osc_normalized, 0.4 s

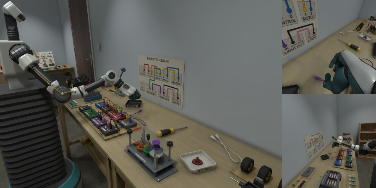R 601 -509 114, 49 16 -86, 31 -95 0, 8, tips 18 30 107, 18 64 108, 7 43 74, -10 40 66, -21 39 59. Base. Camera -47 -1521 533, 54 79 -31, 82 -57 -3

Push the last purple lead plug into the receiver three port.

[-0.002, -0.006, -0.341, 0.002, 0.002, 0.008, 0.83, 0.000, 0.000, 0.000, 0.000, 0.000, 0.000, 0.000, 0.000, 0.000, 0.000, 0.000, 0.000, 0.000, 0.000, 0.000, 0.000, 0.000, 0.000]
